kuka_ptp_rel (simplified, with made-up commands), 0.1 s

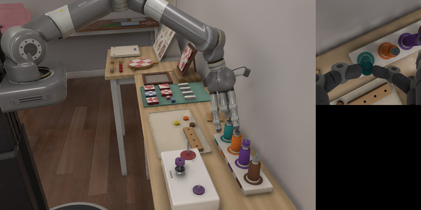R joints -24 68 -64 88 54 56 56, 725 -216 987, 24 -22 -94, -60 -80 4, 16, tips 0 -23 158, 30 102 174, 0 16 160, -30 95 176. Torso joints 871. Base. Camera 240 -997 1485, 23 86 -46, 96 -28 -4

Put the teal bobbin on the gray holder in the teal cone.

PTP_REL {A1 0.08, A2 0.20, A3 0.18, A4 -0.08, A5 0.21, A6 -0.19, A7 0.04}
GRIP(1.4)
